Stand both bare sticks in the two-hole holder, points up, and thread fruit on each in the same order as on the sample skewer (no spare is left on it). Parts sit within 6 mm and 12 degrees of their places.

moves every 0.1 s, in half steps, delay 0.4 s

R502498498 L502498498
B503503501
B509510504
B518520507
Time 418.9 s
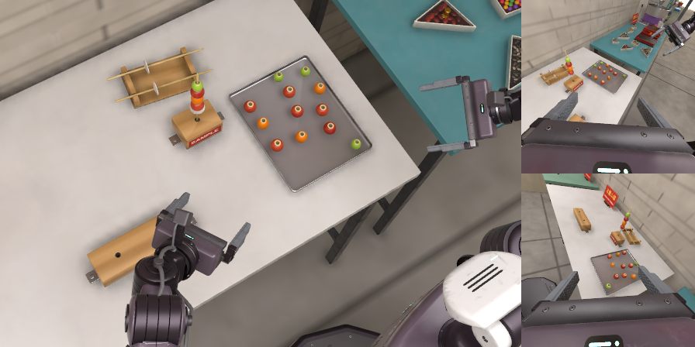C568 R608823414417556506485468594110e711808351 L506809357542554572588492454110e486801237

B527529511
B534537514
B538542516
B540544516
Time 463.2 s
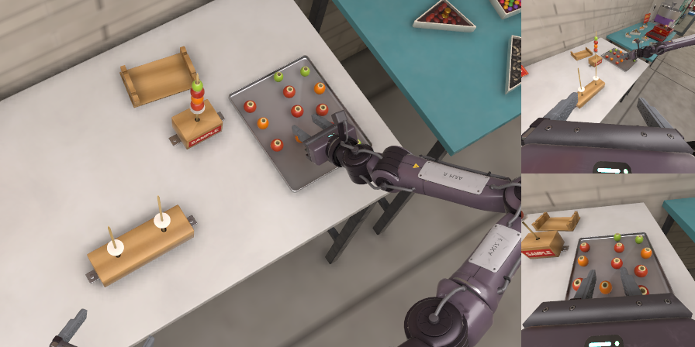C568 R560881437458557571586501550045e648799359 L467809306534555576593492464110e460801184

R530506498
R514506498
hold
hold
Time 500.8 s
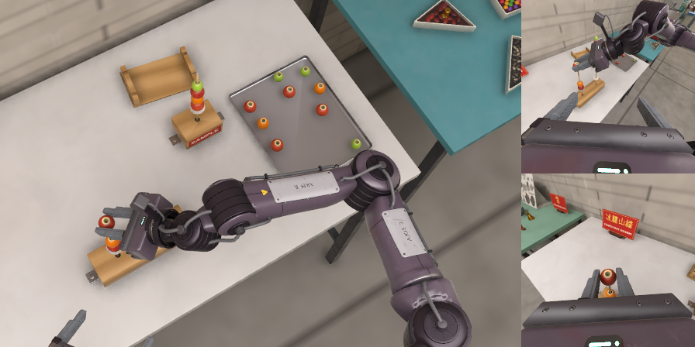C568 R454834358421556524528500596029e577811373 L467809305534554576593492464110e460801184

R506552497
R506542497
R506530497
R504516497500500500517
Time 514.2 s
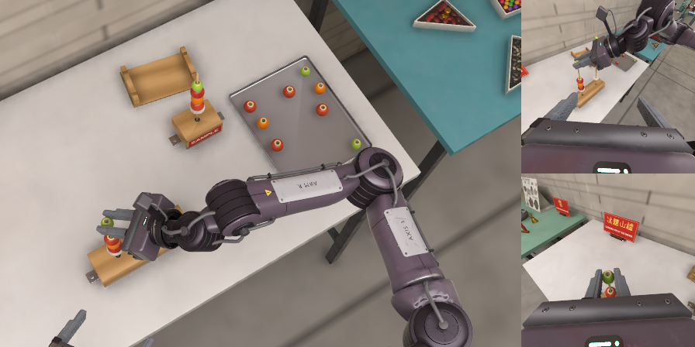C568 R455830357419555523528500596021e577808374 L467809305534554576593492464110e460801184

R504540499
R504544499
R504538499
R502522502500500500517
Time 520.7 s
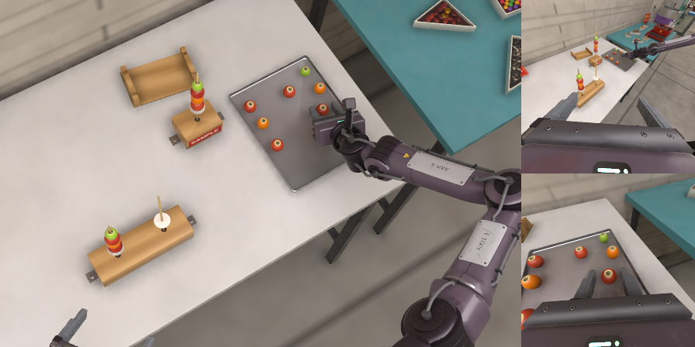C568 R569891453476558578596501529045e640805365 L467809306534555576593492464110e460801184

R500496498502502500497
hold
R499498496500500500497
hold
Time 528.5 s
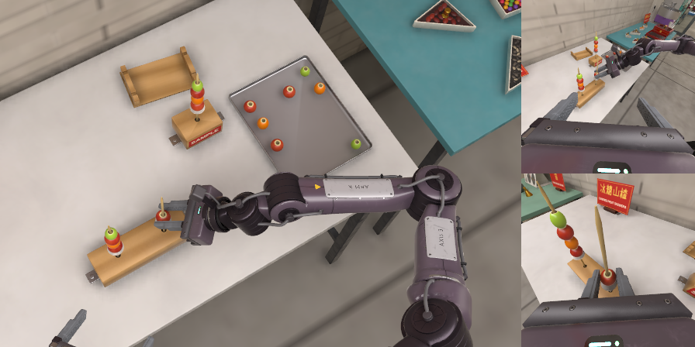C568 R478864372420558515518499598029e610824373 L467809305534555576593492464110e460801184

hold
hold
hold
hold
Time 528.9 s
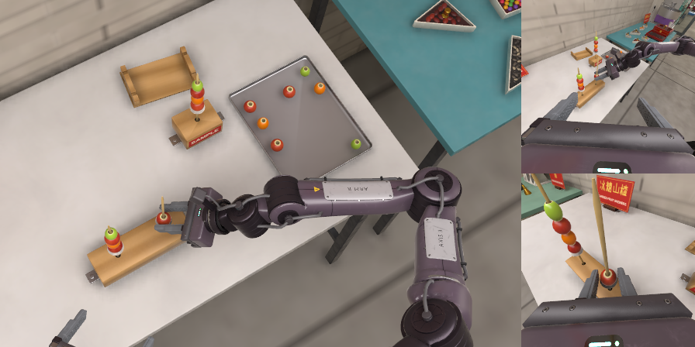C568 R479866372420558515518499598046e610825372 L467809305534554576593492464110e460801184

R518494496
R535490493500500500497
R545488492
R548488493
R541488502500504500500
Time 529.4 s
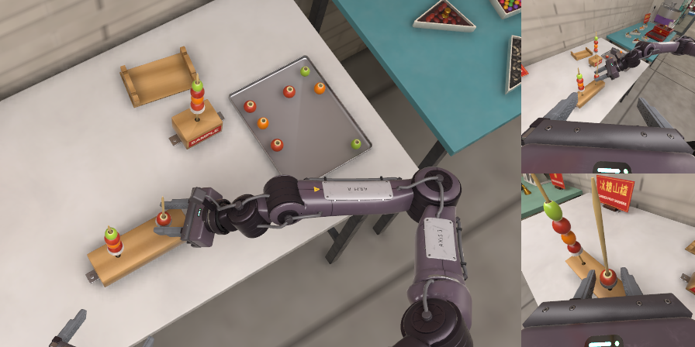C568 R480866371420558515518499598046e611824372 L467809306534554576593492464110e460801184

R534490515500510500497
R533500534502518500500
R533510548500528500500
R532514554500534502500
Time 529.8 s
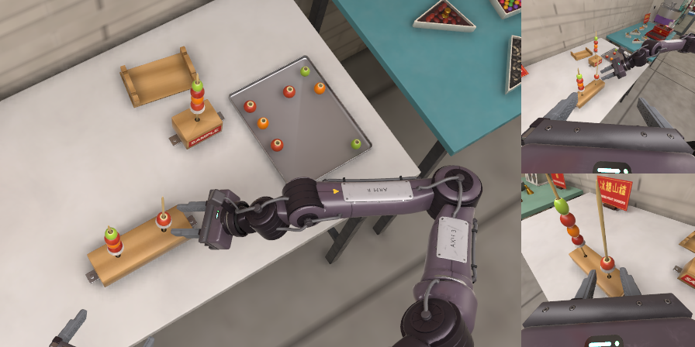C568 R489863371420558516519499598043e620819372 L467809305534554576593492464110e460801184

R532516554502534502500
R529516550500536500500
R527514549500536500500
R526514545502536500500
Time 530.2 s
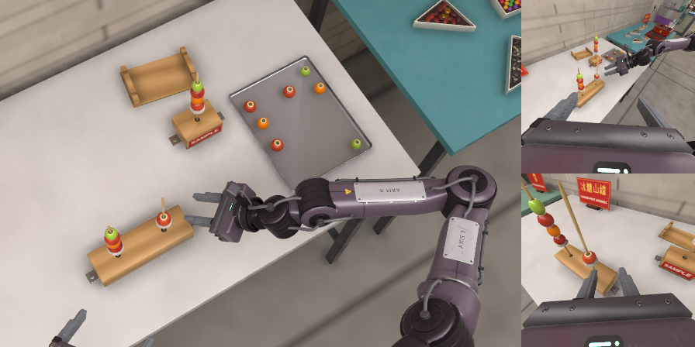C568 R496865380424557532538499592040e625817370 L467809306534555576593492464110e460801184

R526514543502536500500
R526512543500536502500
R526512543500536502500
R528512541500536500500
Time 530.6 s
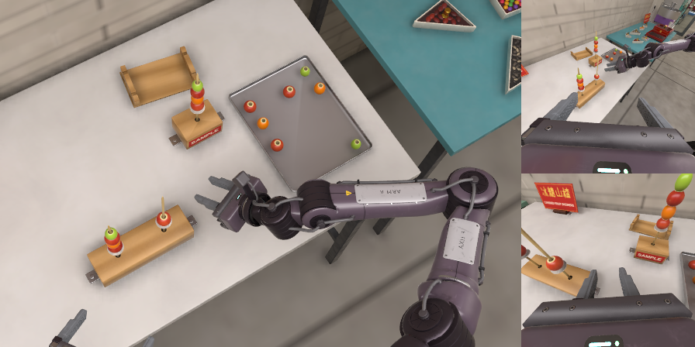C568 R502868392436557551562499579040e625819370 L467809306534555576593492464110e460801184

R528510541502536500500
R528508541502536500500e470520502
R530510540500536500500
R530508542500536502500
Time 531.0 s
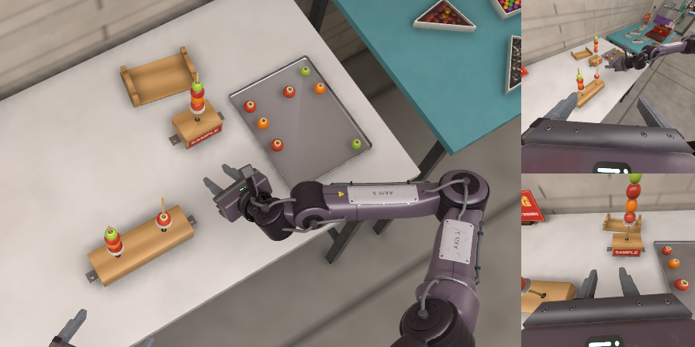C568 R509872403454557569583499556040e622823370 L467809306534555576593492464110e460801184

R530510542500536502500
R532508542502536500500
R534508540502536500500
R536506541500536500500
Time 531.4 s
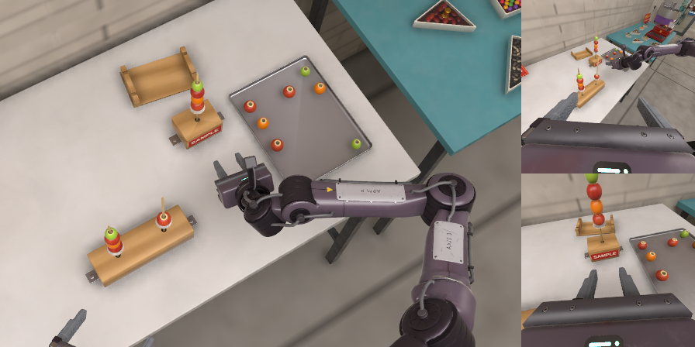C568 R514874411472556578594500534040e616828370 L467809306534555576593492464110e460801184

R539506545500536500500
R541508547500536500500
R539508547500532502500
R536508543502524502500
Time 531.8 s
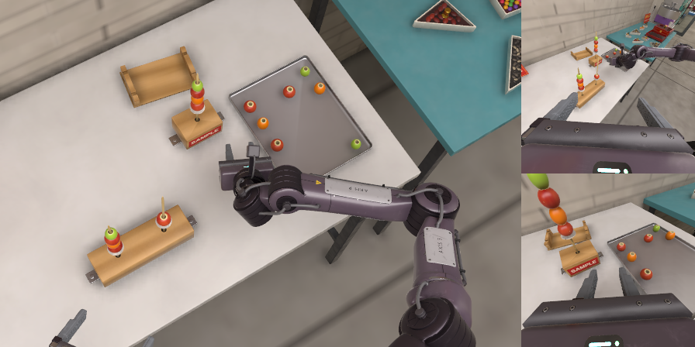C568 R523876422497556583600500503040e610836367 L467809306534555576593492464110e460801184

R532508540502514500500
R523512531
R513512520500502500500
R507506509
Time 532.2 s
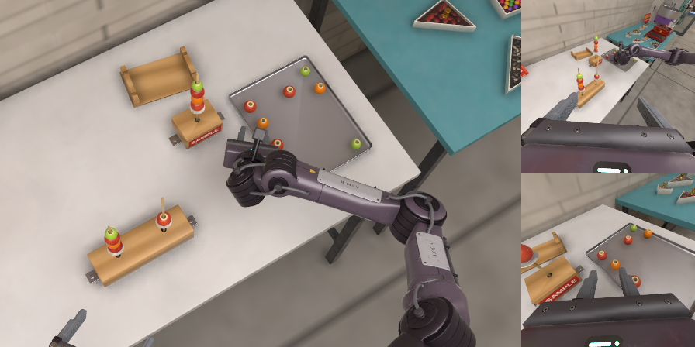C568 R530878431514556582599501483040e606839366 L467809306534555576593492464110e460801184

hold
hold
hold
hold
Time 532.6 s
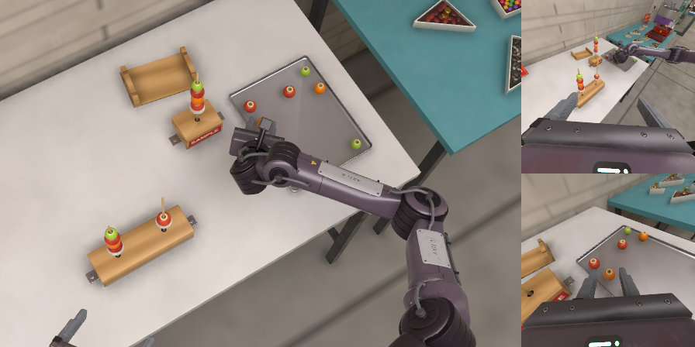C568 R533881437517556581598500480040e607837367 L467809306534555576593492464110e460801184

R503508504
R503518510
R504522514
R504524514
R504524514500498500500
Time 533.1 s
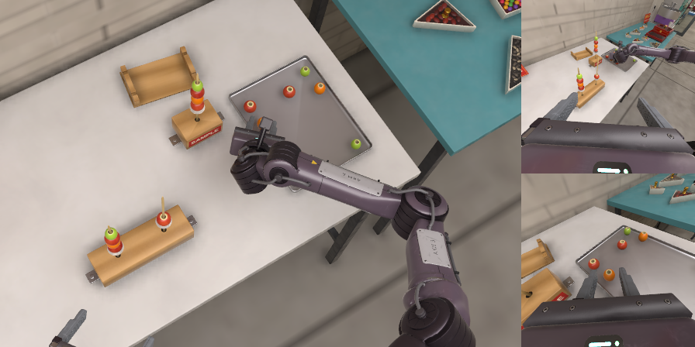C568 R533883437516556581598500480040e607837368 L467809305534555576593492464110e460801184

R504524514500498500497
R504520512
R503514506500500500496
R502506502500500500497
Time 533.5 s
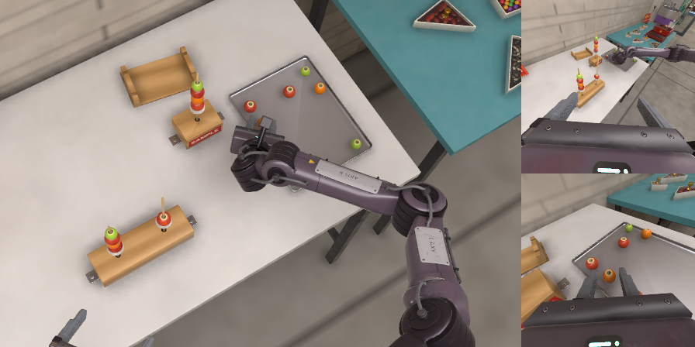C568 R534888441516556581598500481040e606834369 L467809306534555576593492464110e460801184

hold
R502498498500500500497
hold
R502498498500500500497
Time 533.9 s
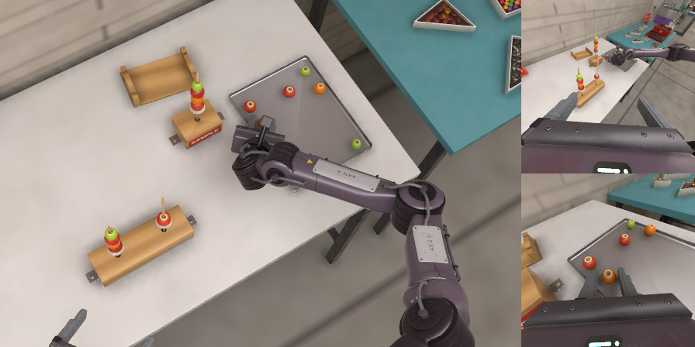C568 R534891443516556582598500481034e605834369 L467809306534555576593492464110e460801184

hold
R502498498500500502497
hold
R502498500500500500497
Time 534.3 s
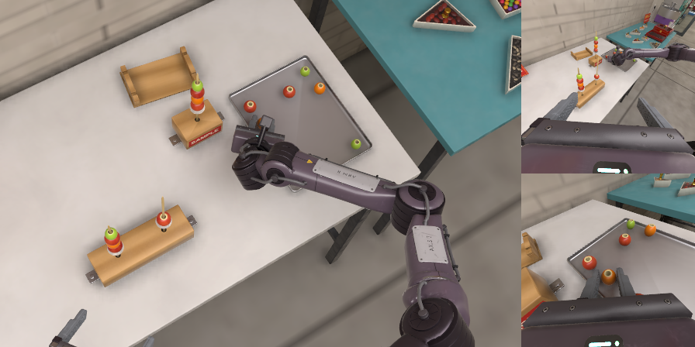C568 R534891443516556581598500481028e605834369 L467809306534555576593492464110e460801184

hold
R500496498
R500480498
R502462498
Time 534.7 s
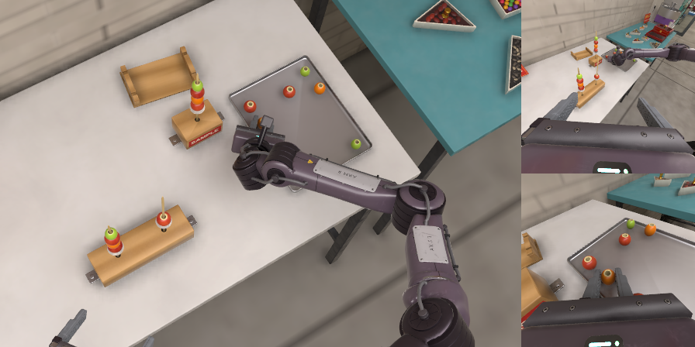C568 R534891443516556581598500481025e605834369 L467809306534555576593492464110e460801184

R501448496
R499440494500498500500
R492444487500492500500
R483452478500486500500
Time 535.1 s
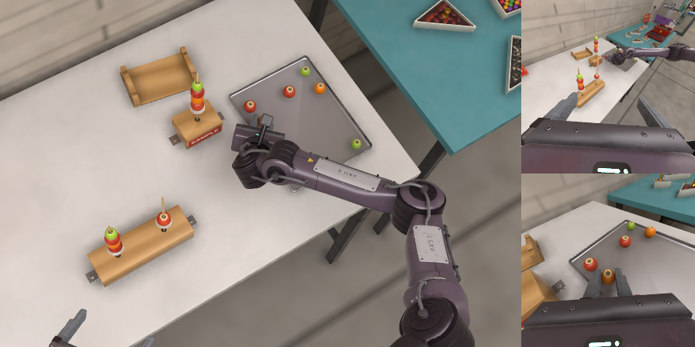C568 R534887443516556582598500481024e606834369 L467809306534555576593492464110e460801184

R473456463500478500500
R463456451500470500500
R460458445500466500500
R462462445500464500500
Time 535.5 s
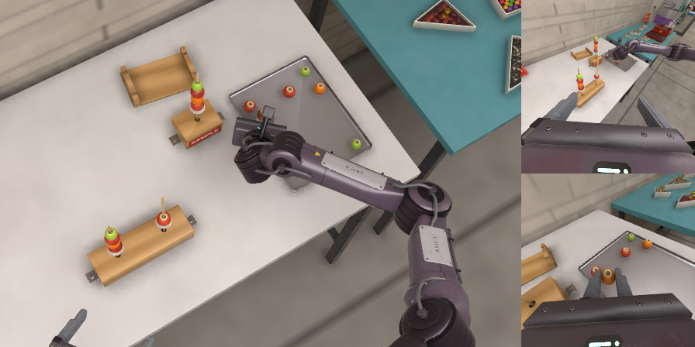C568 R532876440511556582599500487024e608834369 L467809306534555576593492464110e460801184

R464466444500464500500
R468468446500464500500
R470470448500464500500
R471470450500464500500
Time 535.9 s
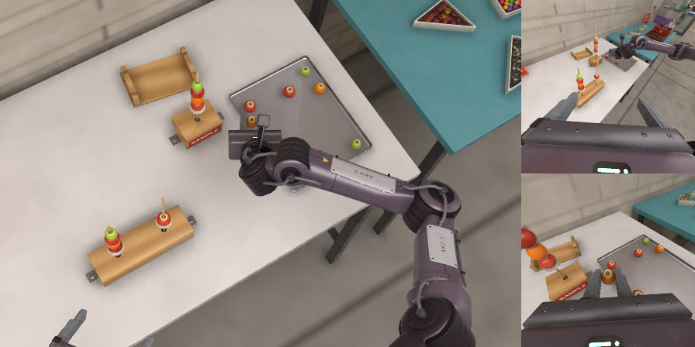C568 R522866427487556582599500516024e613831369 L467809305534554576593492464110e460801184

R471468450500464500500
R473468449500464500500
R475468449500464500500
R477466449500464500500
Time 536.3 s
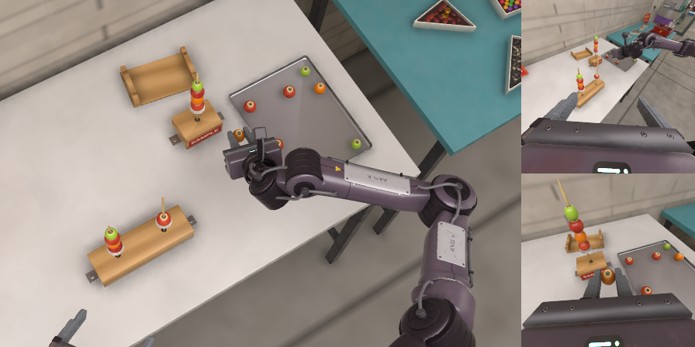C568 R515859416465556575591500542024e619826370 L467809306534555576593492464110e460801184

R479464448500464500500
R478464446500464500500
R478464446498464500500
R478462446498464500500
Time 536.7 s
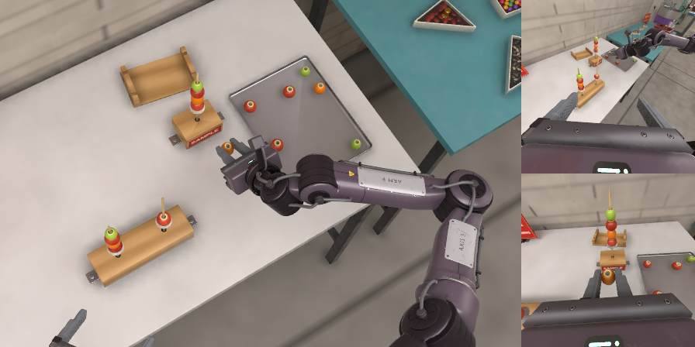C568 R510854406448556565578500563024e624820370 L467809306534555576593492464110e460801184

R480460444500464502500
R480458442500464502500
R480452440500464500500
R479450438500464500500
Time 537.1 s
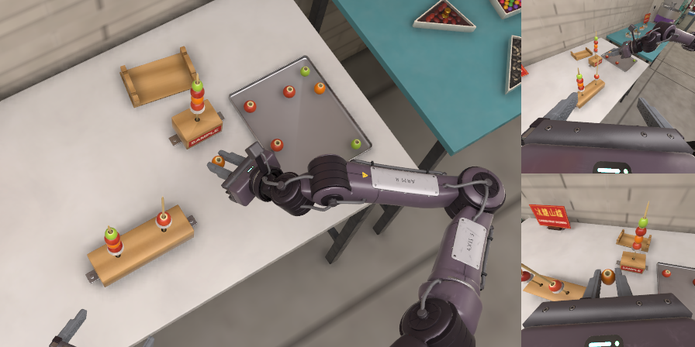C568 R504845395432556547557500582024e627816370 L467809306534555576593492464110e460801184

R480450440500468500500
R480452444500474500500
R481454452500484500500
R483460462500492500500
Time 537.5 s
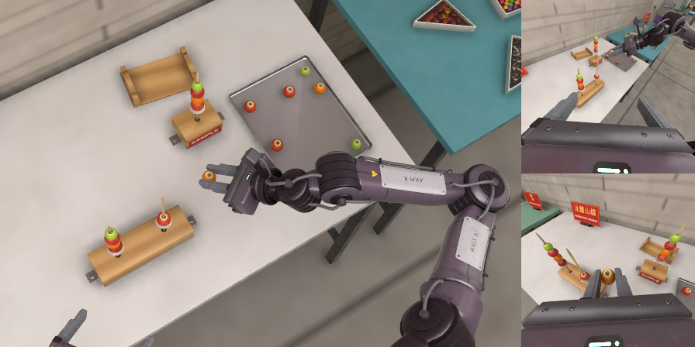C568 R500836382422556527533500595024e627814370 L467809306534555576593492464110e460801184

R482470474
R484482486
R491490493
R498496498
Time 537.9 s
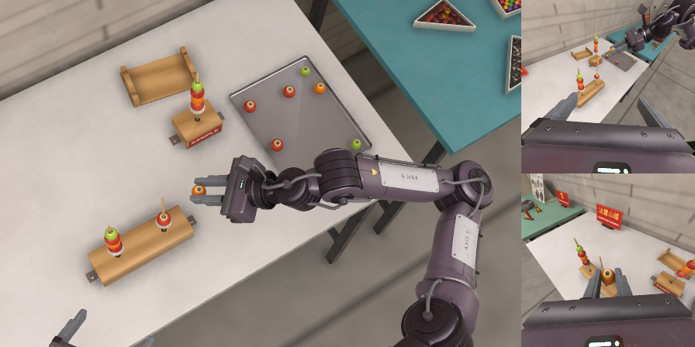C568 R495826371419556516519500598024e619815373 L467809306534555576593492464110e460801184

hold
hold
hold
R486498500
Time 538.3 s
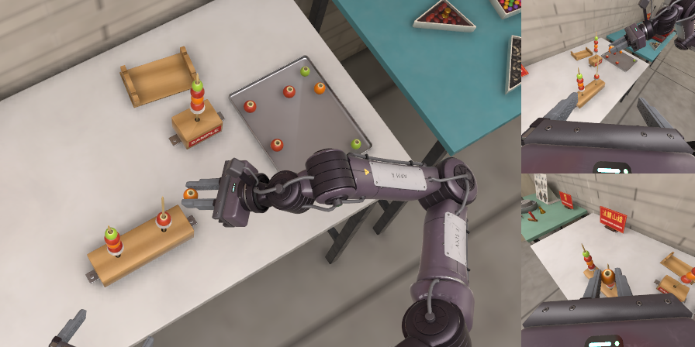C568 R492823369419556516519500598024e614816374 L467809306534555576593492464110e460801184

R468498504498500500500
R458500506
R456500506
R462506505
R472512504500500502500
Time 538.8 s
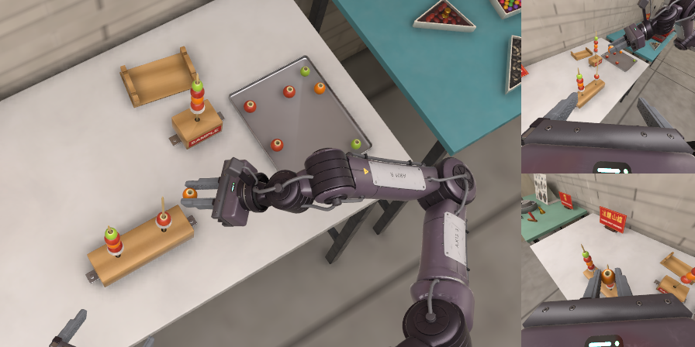C568 R489823370419556516519501598024e610817375 L467809305534555576593492464110e460801184

R486518500
R496518499
R500518500
R502522500
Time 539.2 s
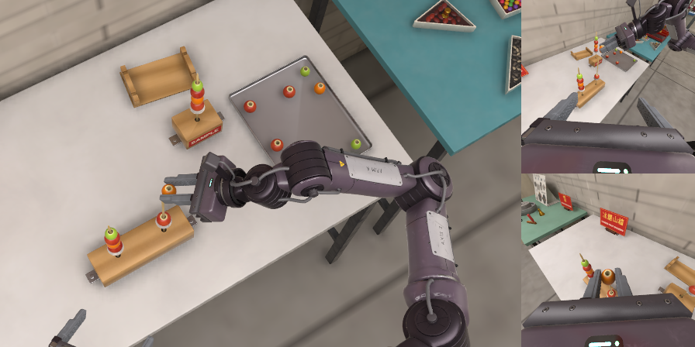C568 R481825372419556515519501598024e602819375 L467809306534555576593492464110e460801184

R504524497
R504526497
R502530500
R502536500
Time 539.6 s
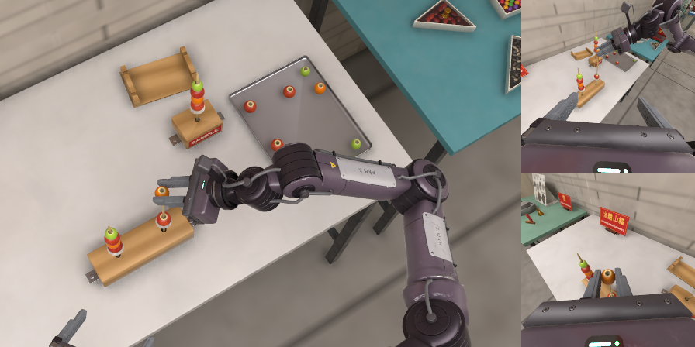C568 R479829372418556515519501598024e603821374 L467809305534554576593492464110e460801184

R500544498
R499550496
R500554498
R500552498
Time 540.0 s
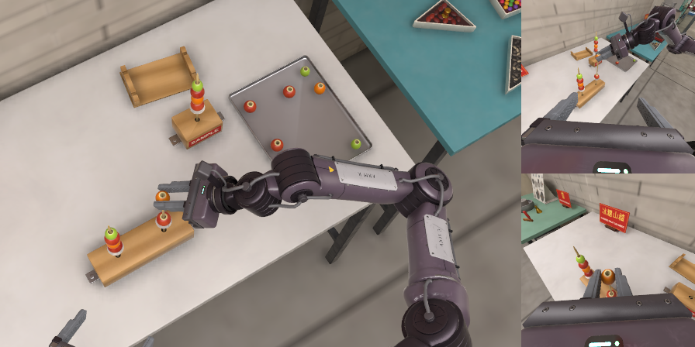C568 R479836372418556515519501598024e606824373 L467809305534554576593492464110e460801184

R500552498
R500550498
R500538500
R500524498500500500518
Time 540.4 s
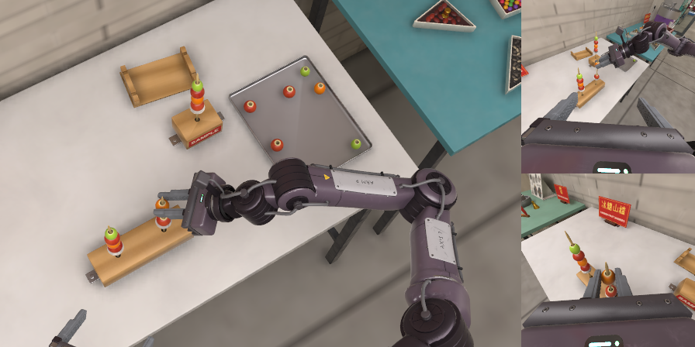C568 R479848372418556515519501598024e609828372 L467809305534555576593492464110e460801184

R502510498
hold
hold
hold
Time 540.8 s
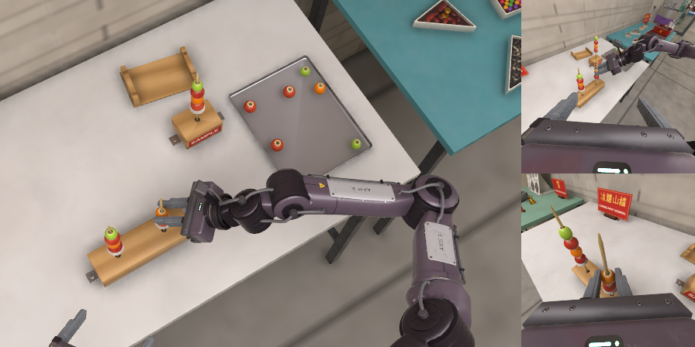C568 R478858372418556515519501598024e610830370 L467809306534555576593492464110e460801184

hold
hold
hold
R518494496
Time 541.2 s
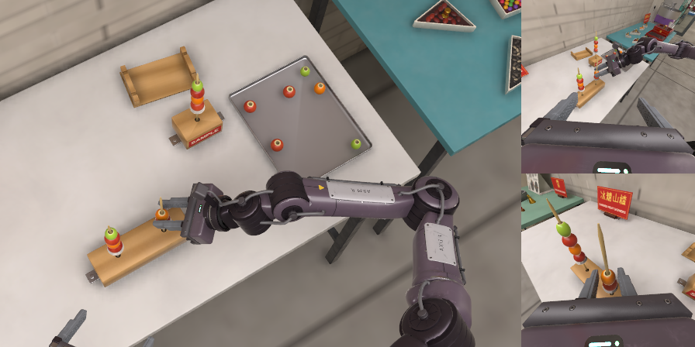C568 R478859371418556515519501598042e610831370 L467809305534554576593492464110e460801184

R535490493500500500503
R547488491
R552490495
R550500513500504500500
R545508534500508500500
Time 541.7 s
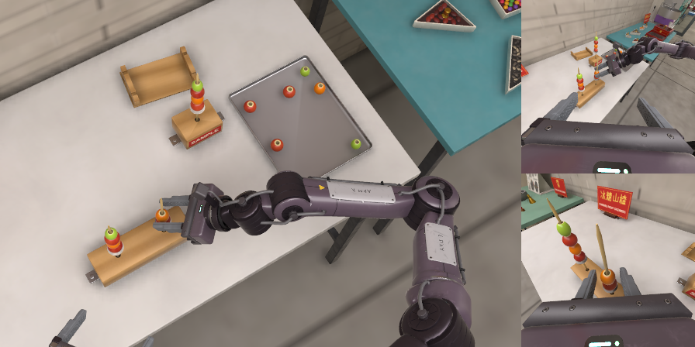C568 R482858371418556515519501598042e614829370 L467809306534554576593492464110e460801184

R546516558500514500500
R553520577500522500500
R557522587502528500500
R559524591502532502500
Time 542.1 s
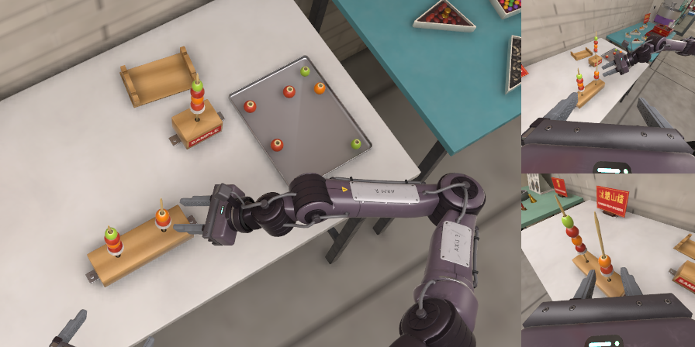C568 R491857372419556517521501598045e625822369 L467809305534554576593492464110e460801184

R557524589500534502500
R557522587500536500500
R556520585500536500500
R556518583502536500500
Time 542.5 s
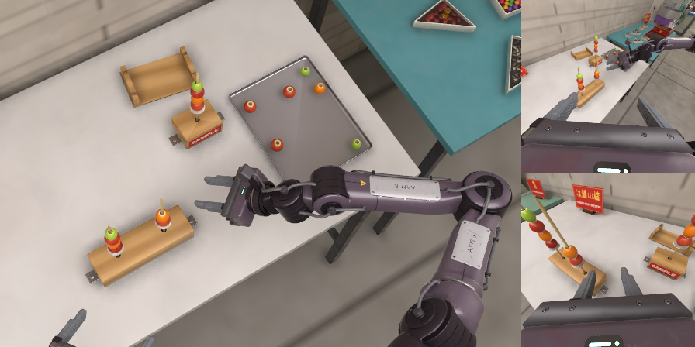C568 R503862390423556532538501592045e634815367 L467809306534555576593492464110e460801184

R558518581502536500500
R560518581502536500500
R562518582500536500500
R564518582500536500500
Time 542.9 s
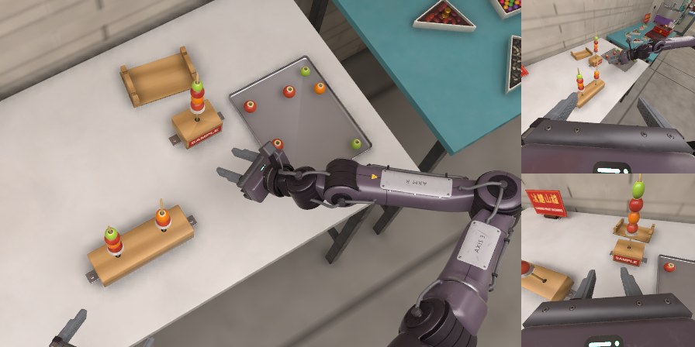C568 R515867410434555551562501579045e637812366 L467809306534555576593492464110e460801184

R564518582502534500500
R566518582502532500500
R566518580500530500500
R563520576500526500500
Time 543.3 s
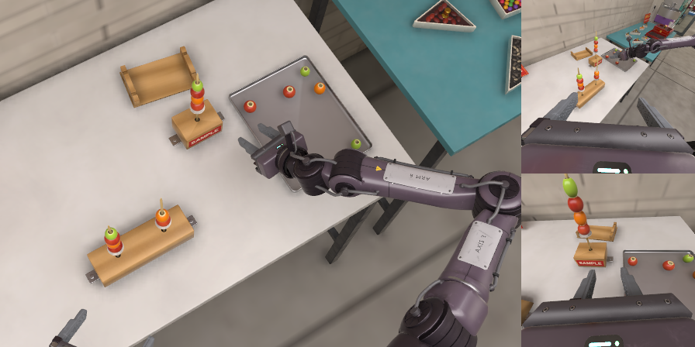C568 R530872431453555569583501556045e637812366 L467809306534555576593492464110e460801184

R553520565502516500500
R542520553502508500500
R525518537
R511514521500500500500
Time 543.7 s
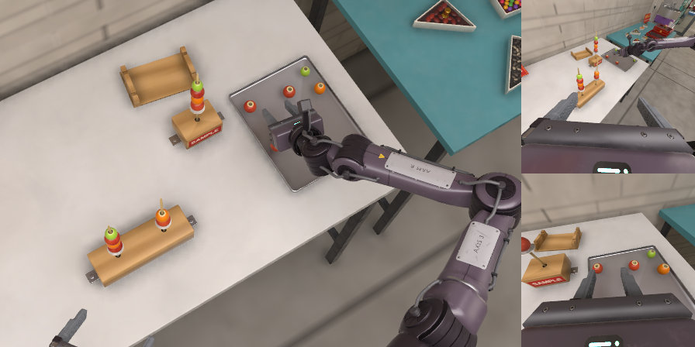C568 R543876447468555577593500538045e636815366 L467809306534555576593492464110e460801184

R503506508
hold
hold
hold
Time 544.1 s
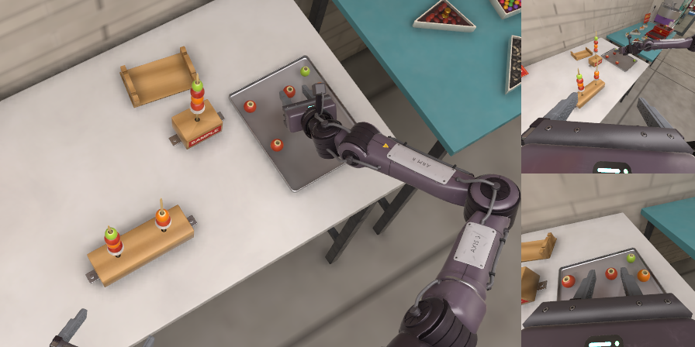C568 R551881458473555579595500533045e634817366 L467809306534555576593492464110e460801184

hold
hold
R499496496
hold
R500496498
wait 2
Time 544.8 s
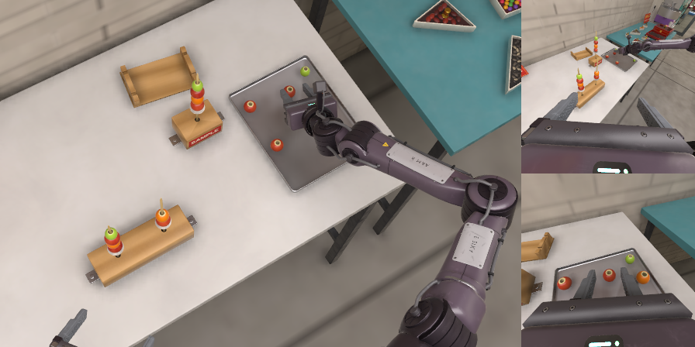C568 R551882459473555579594500533045e634817366 L467809306534555576593492464110e460801184

R498506502
R497516508
R498524512
R496524513
R496524513
